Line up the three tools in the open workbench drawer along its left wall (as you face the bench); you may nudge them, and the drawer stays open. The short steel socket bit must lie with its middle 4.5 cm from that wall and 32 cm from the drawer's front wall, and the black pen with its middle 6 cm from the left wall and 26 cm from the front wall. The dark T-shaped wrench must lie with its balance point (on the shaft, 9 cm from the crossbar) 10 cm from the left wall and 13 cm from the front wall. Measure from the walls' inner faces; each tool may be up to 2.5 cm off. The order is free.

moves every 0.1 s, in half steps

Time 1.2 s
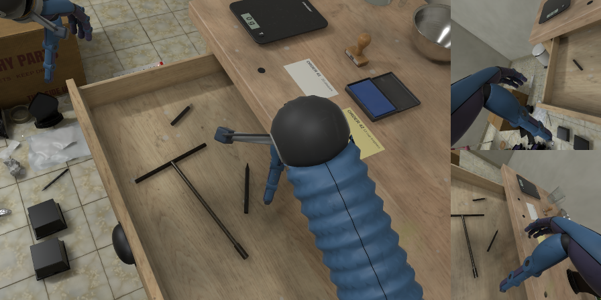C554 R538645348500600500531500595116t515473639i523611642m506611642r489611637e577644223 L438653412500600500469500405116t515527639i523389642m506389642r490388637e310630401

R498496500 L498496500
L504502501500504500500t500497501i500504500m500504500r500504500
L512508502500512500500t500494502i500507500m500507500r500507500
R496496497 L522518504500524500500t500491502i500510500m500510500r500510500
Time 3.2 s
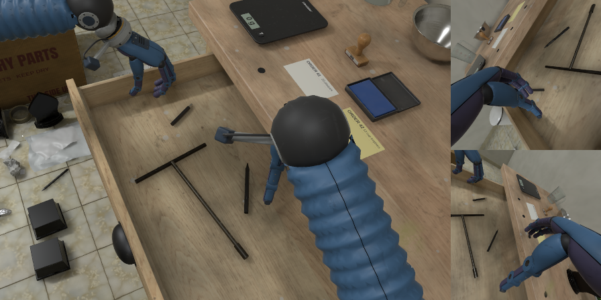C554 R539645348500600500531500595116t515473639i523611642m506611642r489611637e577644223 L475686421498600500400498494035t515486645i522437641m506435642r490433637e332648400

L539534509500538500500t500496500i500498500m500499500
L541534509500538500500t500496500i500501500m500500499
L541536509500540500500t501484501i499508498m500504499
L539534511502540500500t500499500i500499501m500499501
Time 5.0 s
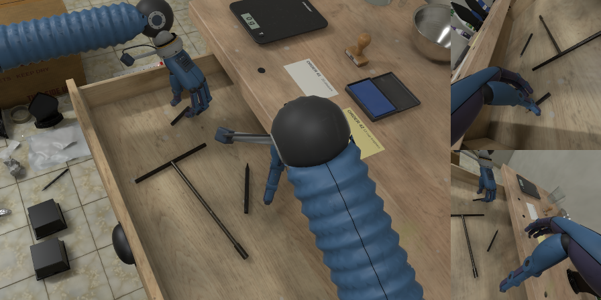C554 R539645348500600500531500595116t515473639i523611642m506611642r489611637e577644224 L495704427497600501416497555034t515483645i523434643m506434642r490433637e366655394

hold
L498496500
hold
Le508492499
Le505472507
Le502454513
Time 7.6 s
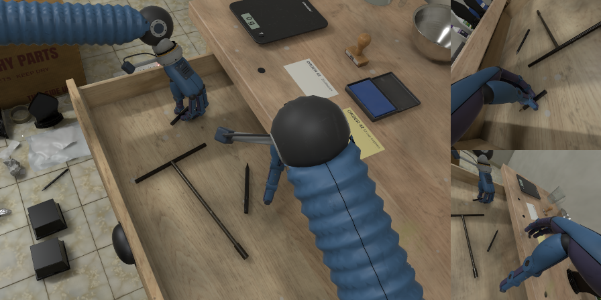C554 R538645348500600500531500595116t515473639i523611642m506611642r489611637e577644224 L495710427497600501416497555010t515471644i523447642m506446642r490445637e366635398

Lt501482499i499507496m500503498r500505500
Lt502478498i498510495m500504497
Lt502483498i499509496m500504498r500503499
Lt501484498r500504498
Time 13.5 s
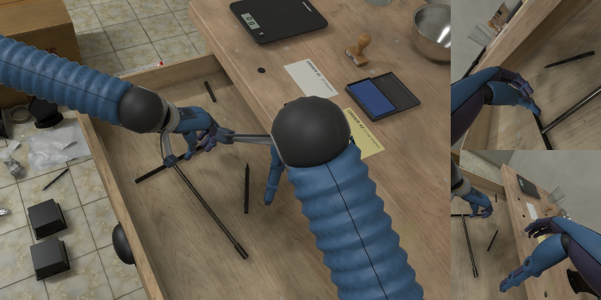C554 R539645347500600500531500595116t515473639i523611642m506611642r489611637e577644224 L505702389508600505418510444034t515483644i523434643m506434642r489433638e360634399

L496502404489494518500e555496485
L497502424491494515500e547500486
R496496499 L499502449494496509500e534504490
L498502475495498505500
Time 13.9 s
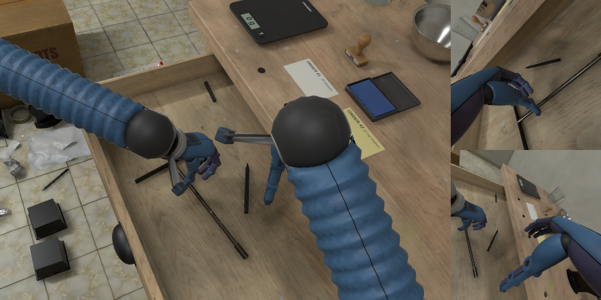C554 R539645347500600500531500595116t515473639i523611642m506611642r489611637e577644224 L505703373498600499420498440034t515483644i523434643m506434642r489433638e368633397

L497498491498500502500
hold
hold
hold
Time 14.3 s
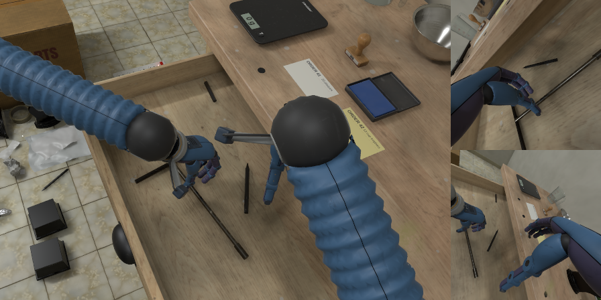C554 R538645348500600500531500595116t515473639i523611642m506611642r489611637e577644224 L505703372497600498420497440034t515483644i523434643m506434642r489433638e369633397

L498508500t500496500i500505500m500504500r500504500
L500520500t500495500i500506500m500506500r500506500
L500524500t500495500i500506500r500506500
L498520500t500494500i500505500m500505500r500505499
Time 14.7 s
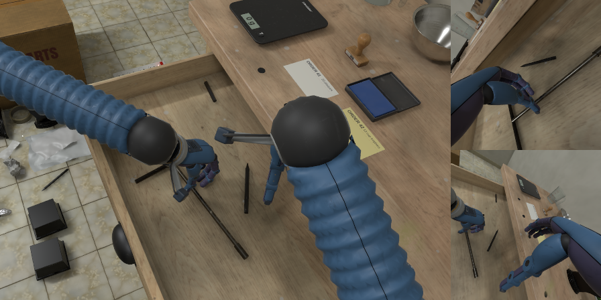C554 R538645348500600500531500595116t515473639i523611642m506611642r489611637e577644224 L505706372497600498420496440025t515479644i523439643m506439642r489438638e369636397

L498514498t500492500i500506500m500506500r500506499
L498510498t500495500i500506500m500506500r500506500
L498504500t500496500i500505500m500506500r500505500
Lt500496499i500503499r500504500
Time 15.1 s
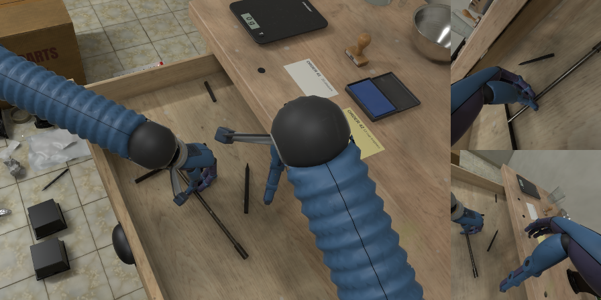C554 R538645348500600500531500595116t515473639i523611642m506611642r489611637e577644224 L505710372497600498420497440011t515472644i523446643m506445643r489445637e369638397

Lt500491500i499505498m500502499r500506500
Lt501480498i498510495m500504497
Lt501480499
Lt501482498i498510496m499506497r501503499
Lt501485499i498509497m499505498r501504498
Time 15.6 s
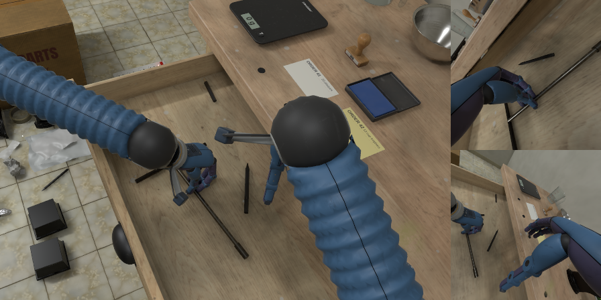C554 R538645348500600500531500595116t515473639i523611642m506611642r489611637e577644224 L505710372497600498420497440005t515468644i523449642m506448641r489450638e369638397

L495496503500502500500t501487499m500504499
L490496510500506500500t501487499i499508497r500503499
L484496522500514500500t501489499i499507497m500503499r500502499e483492507
L479498531500522500500t501490500i499506498m500502499r500501500e472488509
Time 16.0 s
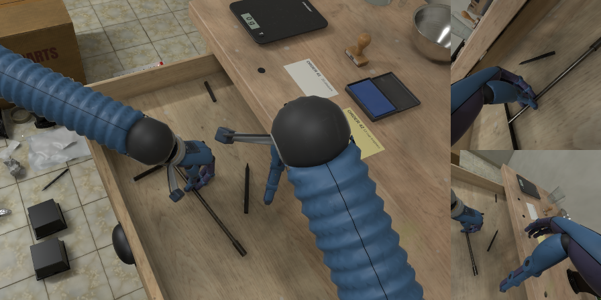C554 R539645348500600500531500595116t515473639i523611642m506611642r489611637e577644224 L503710374497600498417496445005t515469644i523449642m506449642r490452637e367637398

L468498547500524500500t501491500i499505499m500501500e457490513
L456496568500520500500t500493500i499504499r500499501e445490515
L447498584500516500500r500501500e436492516
L444498588500514500500t499494500e439494512
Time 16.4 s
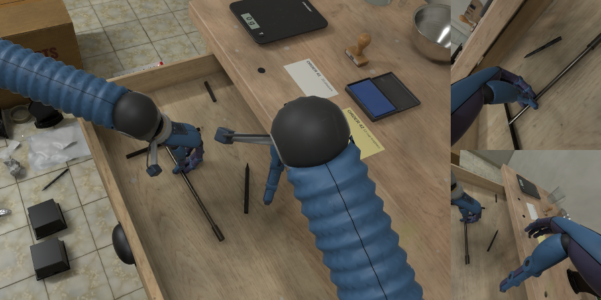C554 R538645348500600500531500595116t515473639i523611642m506611642r489611637e577644224 L495710387497600499410496457006t516469644i523449643m506449642r490452638e355634401

L444498588498512500500t499495500m500501500e439492510
L444498588498512500500e444492509
L447498582500504498500t500492500i499505498e452496506
L452498577500488500500
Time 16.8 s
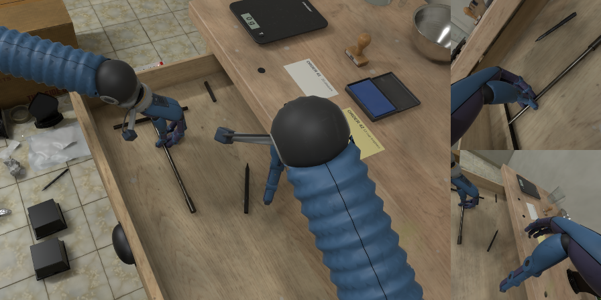C554 R538645347500600500531500595116t515473639i523611642m506611642r489611637e577644224 L484710405497600498407497464006t515470644i523449643m506449642r490453637e342632402

L459498564500482500500t500490499m500501499
L468498547500488500500t500490499i499505497
L476498534500494500500t500489499i499506497
L484498524t500491500i499505498
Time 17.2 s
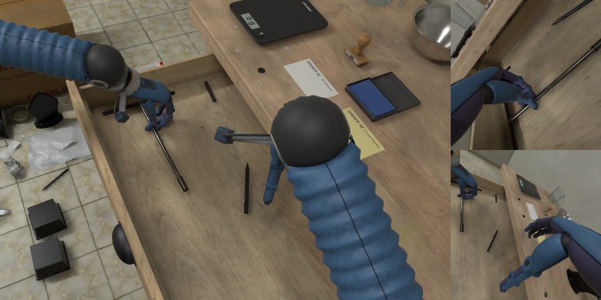C554 R538645348500600500531500595116t515473639i523611642m506611642r489611637e577644223 L477710416497600498410496456005t515470644i523449642m506449642r490452638e336632403

L490498512t500492500i499504499
L495498505t500493500
hold
Lm499500500
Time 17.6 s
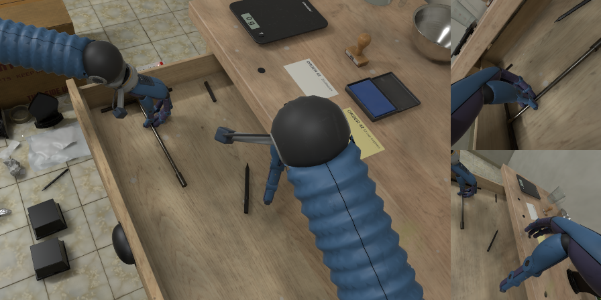C554 R538645348500600500531500595116t515473639i523611642m506611642r489611637e577644223 L476710418497600498410496456006t515470644i523449642m506449642r490452637e335632403

hold
Lt500494500i499503499
L498496500t500498500i500501500m501500500r500501500
L498494500t500501500i500499500r500499500
L498492498m501499500
L501488496m500499500
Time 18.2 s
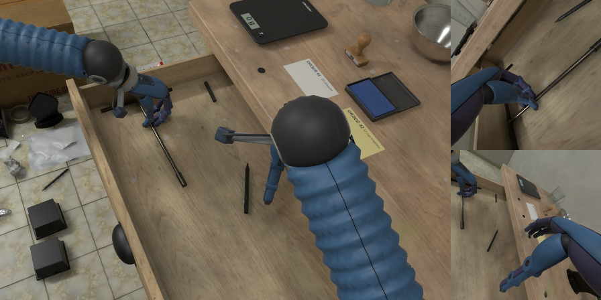C554 R538645348500600500531500595116t515473639i523611642m506611642r489611637e577644223 L476709418497600498410496456008t515471644i523448643m507448642r490452638e335632403

L510480490
L524474478t500502500i500498500m500498500r500498500e533488499
L546470459502506500500t500506500i500493500m500493500r500491500e551486499
L566470444502516500500t500510500i500490500m500490500r500487500e570490496
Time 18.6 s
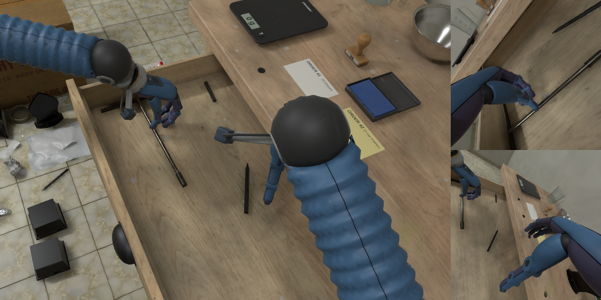C554 R538645347500600500531500595116t515473639i523611642m506611642r489611637e577644223 L484705412497600499409496458016t515475644i523444642m506443642r490446637e340629403

L578478434500522500500t500511500i500488500m500489500r500487500e581498491
L582480433500522500500r500490500e583500488
L583484431500522498500t500504500e588504484
L583490431500524498500t500501500e589508481
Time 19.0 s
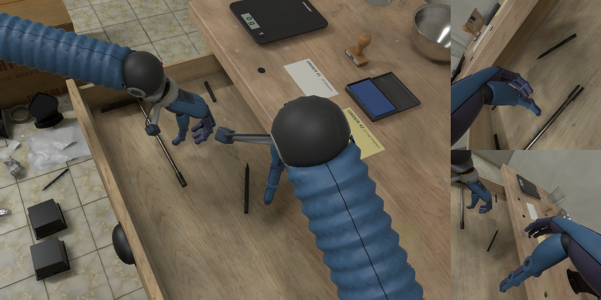C554 R539645348500600500531500595116t515473639i523611642m506611642r489611637e577644224 L501702398496600499404496474035t515484644i523434643m506434642r490433637e356628401

L583492431500524500500e589512477
L585494431500524500500e592514471
L583500431500524498500e592518469
L582500433500522498500e591518465
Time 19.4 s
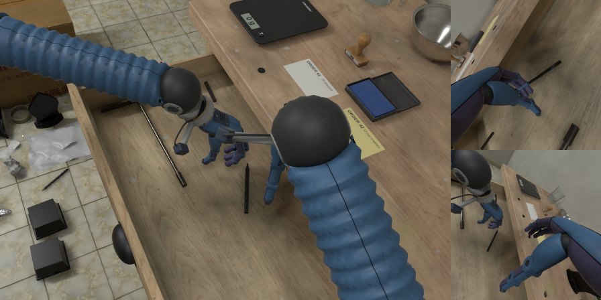C554 R539645347500600500531500595116t515473639i523611642m506611642r489611637e577644224 L519702385496600500400496491035t515484644i523434643m506434642r490433637e374629396

L578504434500522498500e586548460
L571502441500520498500e576560458
L550504456500516500500
L533500471500510500500
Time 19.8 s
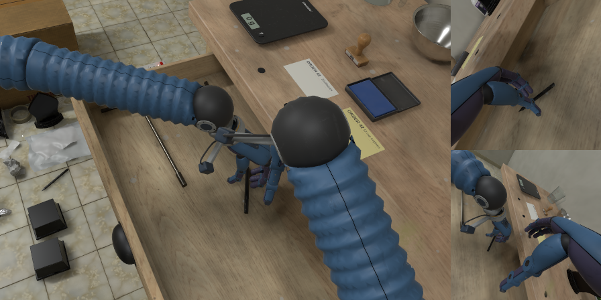C554 R539645348500600500531500595116t515473639i523611642m506611642r489611637e577644224 L533703374496600500400496504035t515484644i523433643m506434642r490433637e389637389

L515496486
L503498494
hold
hold
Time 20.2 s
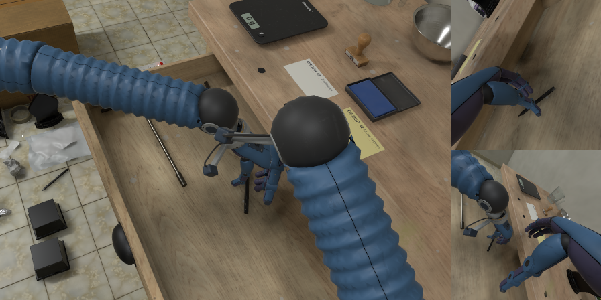C554 R538645347500600500531500595116t515473639i523611642m506611642r489611637e577644224 L535704373496600500400496505035t515484644i523433643m506434642r490433637e391638388

hold
L502506500t500496500i500504500m500503500r500504500
L504516503t500495500i500506500m500505500r500505500
L504522503t500495500i500506500m500505500r500505500
L502518500t500494500i500506500m500506500r500506500
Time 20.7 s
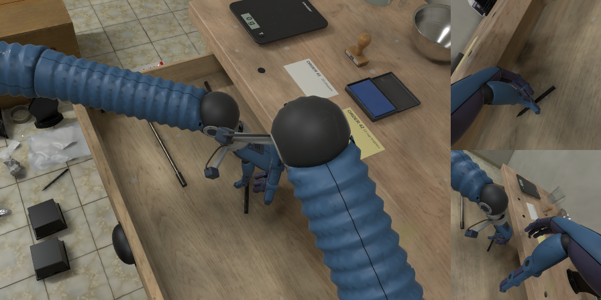C554 R539645348500600500531500595116t515473639i523611642m506611642r489611637e577644224 L535707374496600500400496505025t515479644i523439643m506439642r490438637e392640387

L498514498t500492500i500506500m500505500r500505500
L496510497t500495500i500506500m500505500r500505500
Lt500496500i500506500m500505500r500505500
L498498500t500496500m500505500r500505500
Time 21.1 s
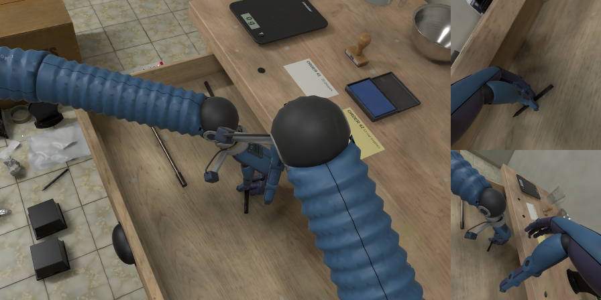C554 R538645348500600500531500595116t515473639i523611642m506611642r489611637e577644224 L536710374496600500400496505011t515472644i523447643m506445642r490445638e392642387

hold
Lt500495500i499504498m499501499
Lt501485499i498509496m499503498r500506500
Lt502475497i497513494m499506497
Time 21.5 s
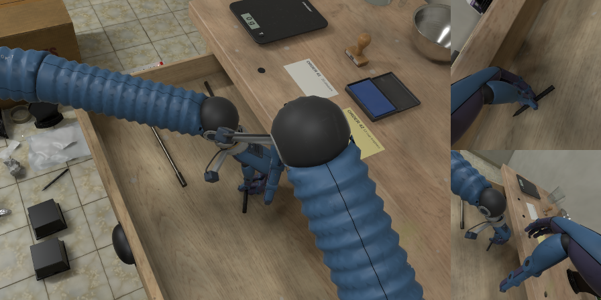C554 R539645347500600500531500595116t515473639i523611642m506611642r489611637e577644224 L536710374496600500400496505006t515470644i523449642m506448642r490448638e392642387

Lt502478497i498511495r500504498
L495498505500498500500t502481498m500505498r500504498
L487498518500494500500t501485499i499509497m500504499
L477498541500488498500t501489500i499507498m500502500r500501499
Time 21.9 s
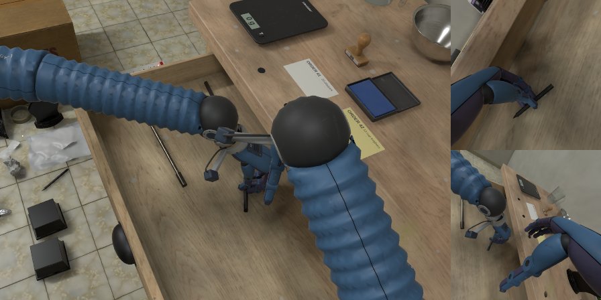C554 R539645347500600500531500595116t515473639i523611642m506611642r489611637e577644224 L535710375496600500400496503003t515468644i523450642m506450641r489451637e391642387

L465498565500482498500t500492500i499505498m500501500e471496515
L455498584500476500500t500494500i499504499r500501500e464492518
L452498591500472500500t500494500m501500500r500499500e462494518
L452498593500472500500e463500516
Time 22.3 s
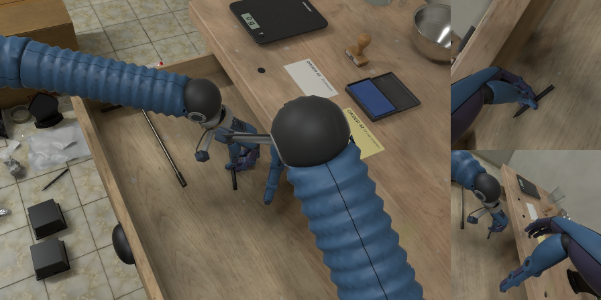C554 R538645348500600500531500595116t515473639i523611642m506611642r489611637e577644224 L527710391497600499401497487005t515470644i523450643m506449642r489451637e383640391

L449498595500472500500t500492500r500501500e465500516
L449498595500470500500r500501500e467500515
L449498597500470500500i499505498m499502499e467500513
L449498595500472500500t501490499r500502499e472498509
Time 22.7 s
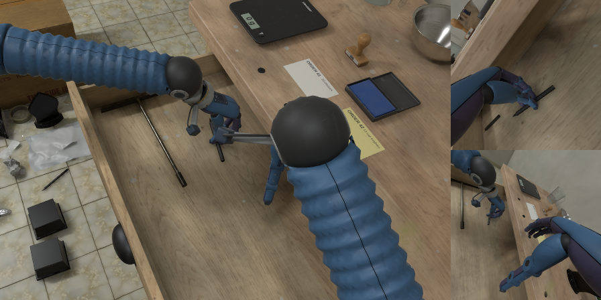C554 R538645347500600500531500595116t515473639i523611642m506611642r489611637e577644224 L517710410497600498406497467005t515469645i523450643m506449642r489450638e374639395

L449498597502476500500t501489499i499506497
L452498593502482500500t501488499
L455498586t501490499
L461498573t500491500i499505499
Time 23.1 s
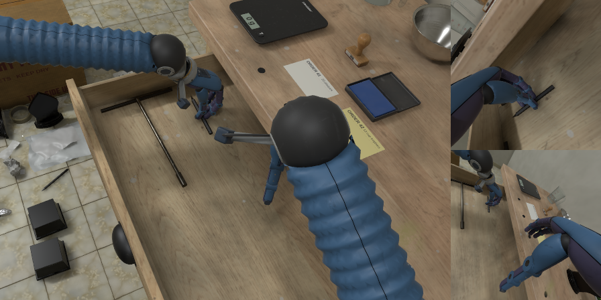C554 R538645348500600500531500595116t515473639i523611642m506611642r489611637e577644224 L507710429497600498411497456004t515469644i523451642m506449641r489451637e367639397

L468498557t500493500i499504499r500501500
L477498539t500494500i500503499m501500500e500502500
L485498526t500495500
L491498517
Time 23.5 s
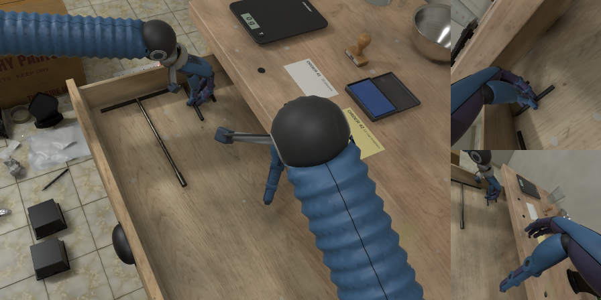C554 R538645348500600500531500595116t515473639i523611642m506611642r489611637e577644223 L502710438497600498411497455005t515470644i523450643m506449642r489451637e364638398

L495498507t500495500
Lt500494500
L498498498500500500500t500493500
hold
Lt500494500
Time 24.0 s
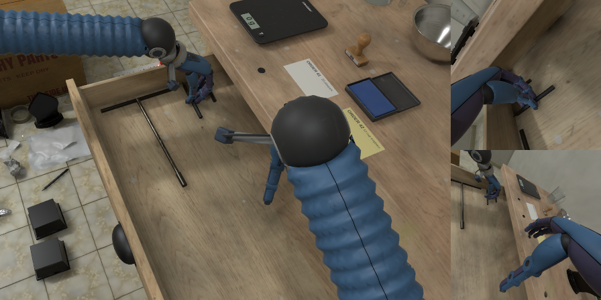C554 R538645348500600500531500595116t515473639i523611642m506611642r489611637e577644224 L502710440497600498411496455005t515470644i523451642m507449642r489451638e364638398

L498496498t500498500i500501500
L498494498t500501500i500499500r500499500
L498492498m500499500
L497486495
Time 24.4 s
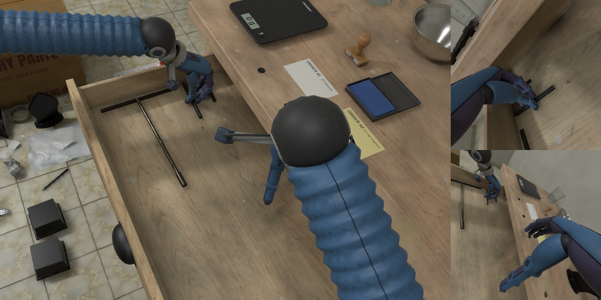C554 R539645348500600500531500595116t515473639i523611642m506611642r489611637e577644223 L502709440497600498411496455007t515471644i524449643m507448642r489450638e364638398

L491472492
L480456484t500503500i500496500m500497500r500496500
L466436474500500498500t500506500i500491500m500493500r500490500
L456418462t500510500i500489500m500490500r500490500e449458516
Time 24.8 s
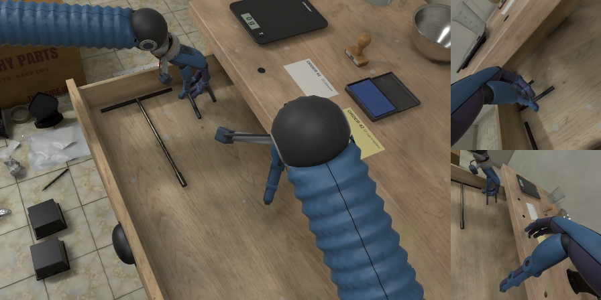C554 R539645348500600500531500595116t515473639i523611642m506611642r489611637e577644223 L497700436498600499411497455017t515475644i524443642m507443641r489443638e358635400

L450408457500500498500t500511500i500489500m500489501r500489500e444450517
L451404455500500498500t500512500i500489500m499489501r500489500e445452513
L455412456500500498500t500511499i500489500m499489500r500488500e450460510
L460414461500500498500t500511499i500489500m500490500r500489500e461460505
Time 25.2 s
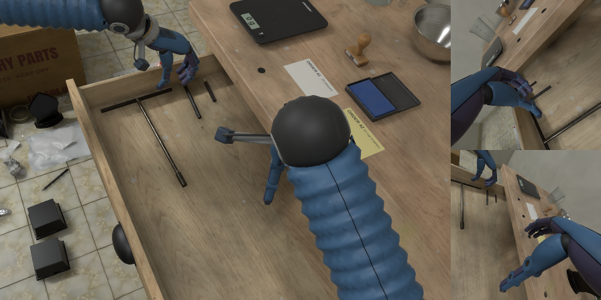C554 R538645348500600500531500595116t515473639i523611642m506611642r489611637e577644223 L488681427500600500411500455046t515489644i524429642m506429642r489428638e345624403

L471434471t500507499m500493500
L481450483t500503500
L490478490
L496492497500500500500
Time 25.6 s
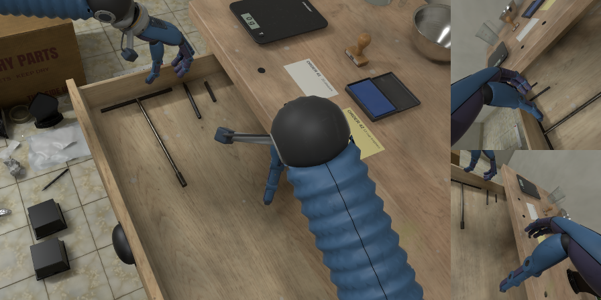C554 R538645348500600500531500595116t515473639i523611642m506611642r489611637e577644223 L484673423500600500411500455056t515494644i524423642m506424642r489423638e340619403

hold
L498496500
hold
L496496499
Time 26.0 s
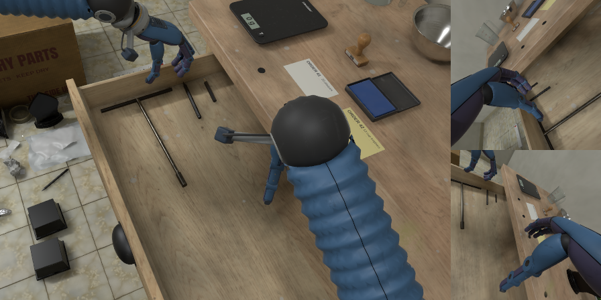C554 R538645348500600500531500595116t515473639i523611642m506611642r489611637e577644223 L485673424500600500411500455055t515494644i524423642m506424642r489423638e340619403

hold
hold
hold
hold
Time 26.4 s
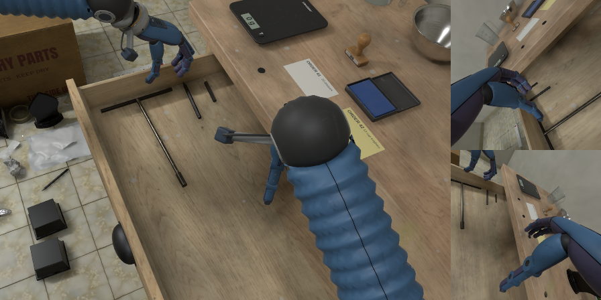C554 R538645348500600500531500595116t515473639i523611642m506611642r489611637e577644223 L484673424500600500411500455055t515494644i524423642m506424642r489423638e340619403

done
